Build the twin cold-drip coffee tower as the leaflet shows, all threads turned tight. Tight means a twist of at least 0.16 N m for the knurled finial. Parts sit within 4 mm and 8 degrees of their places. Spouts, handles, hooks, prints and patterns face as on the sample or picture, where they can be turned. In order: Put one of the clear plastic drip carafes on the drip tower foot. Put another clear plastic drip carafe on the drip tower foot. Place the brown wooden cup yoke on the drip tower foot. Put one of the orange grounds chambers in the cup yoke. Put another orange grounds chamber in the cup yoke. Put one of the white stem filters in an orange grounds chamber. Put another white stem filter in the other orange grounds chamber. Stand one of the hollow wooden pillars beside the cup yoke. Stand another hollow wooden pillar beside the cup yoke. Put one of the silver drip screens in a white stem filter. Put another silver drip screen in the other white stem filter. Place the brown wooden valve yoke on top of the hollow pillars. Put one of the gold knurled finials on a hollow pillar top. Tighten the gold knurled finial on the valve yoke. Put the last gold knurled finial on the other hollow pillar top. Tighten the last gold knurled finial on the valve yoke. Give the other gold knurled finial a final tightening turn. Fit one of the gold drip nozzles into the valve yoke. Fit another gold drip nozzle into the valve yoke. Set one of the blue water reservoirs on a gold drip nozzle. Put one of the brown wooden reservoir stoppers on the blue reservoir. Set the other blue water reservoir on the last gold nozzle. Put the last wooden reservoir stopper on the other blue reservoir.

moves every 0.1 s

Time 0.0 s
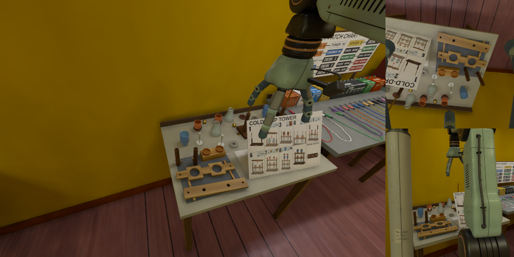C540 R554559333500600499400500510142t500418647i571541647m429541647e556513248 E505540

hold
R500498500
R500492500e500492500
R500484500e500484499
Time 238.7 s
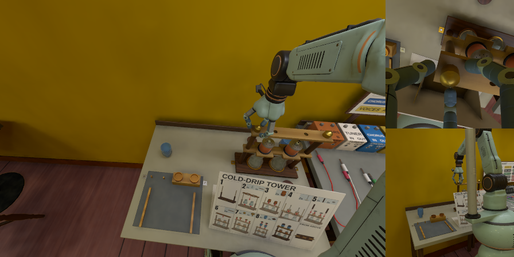C552 R565617342500600499593500464044t500470646i526515646m474515647e558513266 E506552

Ri499500500
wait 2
R500499500
R500491500
R501482500
R505477499
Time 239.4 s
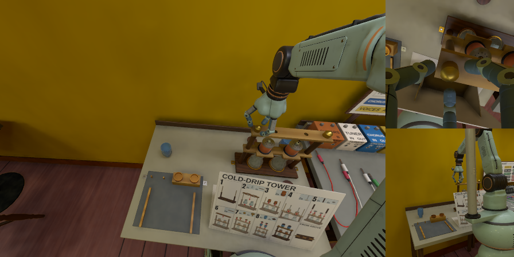C552 R565613342500600499593500464044t500470646i526515647m474515647e558512264 E506552

R512476499
R525482498
R538490496
R545497495
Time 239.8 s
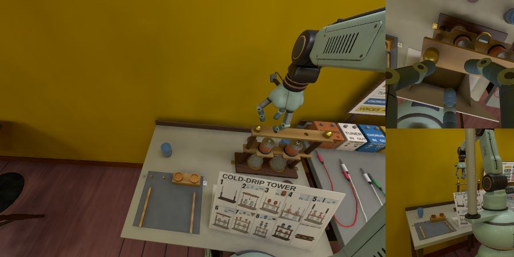C552 R575605341499600500593501464044t500470646i526515647m474515647e560511261 E506552

R549499495
R549500495
R550500495
R550500495
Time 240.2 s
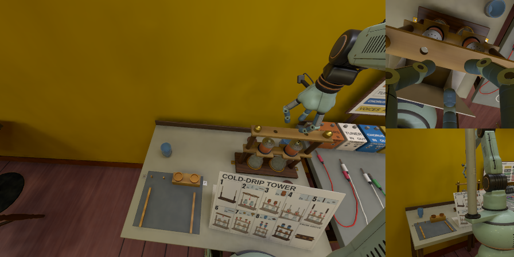C552 R597605339499600500593501464044t500470646i526515647m474515647e566513263 E506552

R550500495
R549501495
R546502495
R541506495
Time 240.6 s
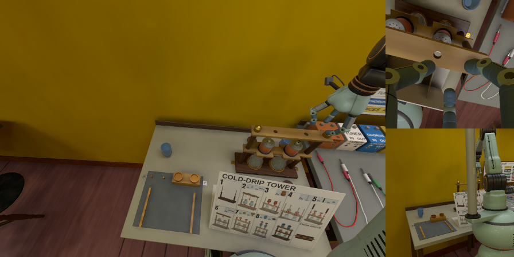C552 R619605336499600500593501464044t500470646i526515647m474515647e574516267 E506552

R533512497
R519519498
R506522499
R501521500
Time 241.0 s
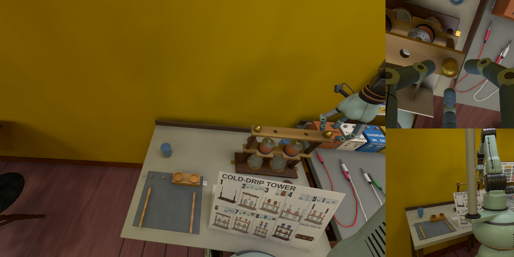C552 R628613335499600500593501464044t500470646i526515647m474515647e579519270 E506552

R500515501
R499508500
hold
hold
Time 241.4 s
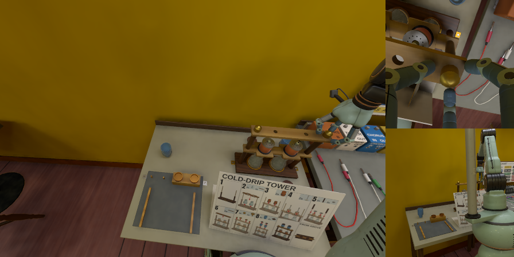C552 R628617335499600500593501464044t500470646i526515647m474515647e580520271 E506552

hold
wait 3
R501501501
hold
R500500500
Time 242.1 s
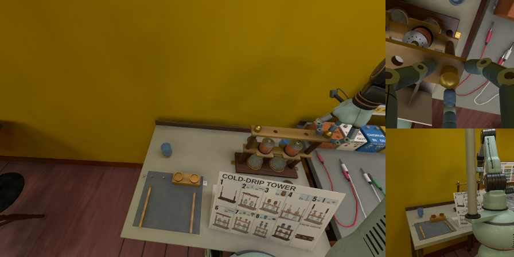C552 R628617335499600500593501464044t500470646i526515647m474515647e580520272 E506552

hold
hold
Rt500504500i495498500m505498500
hold
Rt500504500i495497500m504497500
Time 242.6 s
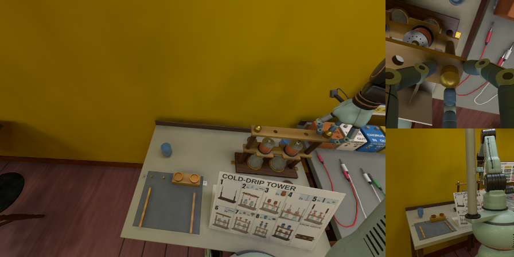C552 R628617335499600500593500464038t500473646i523514647m477514647e580520272 E506552

Rt500504500i496497500m504497500
Rt500504500i496497500m504497500
Rt500504500i495497500m505498500
Rt500504500i495497500m505497500
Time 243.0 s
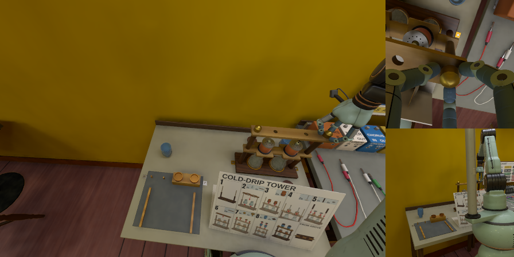C552 R628617335499600500593500464028t500478646i519511647m481511647e580520272 E506552

Rt500504500i495497500m505497500
Rt500504501i495497500m505497500
Rt500501500i498499499m502499499
Rt500512494i483491490m517491490
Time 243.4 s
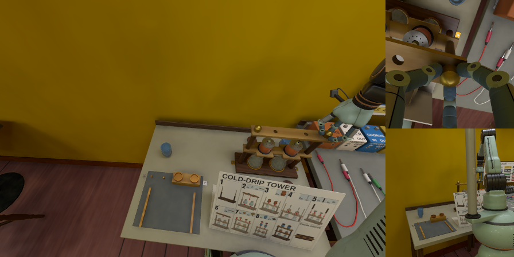C552 R628617335499600500593500464022t500480647i516509648m484509648e580520272 E506552

Rt500523486i470483477m530483477
Rt500530480i462479467m537479467
hold
Rt500528482i463479468m536480469
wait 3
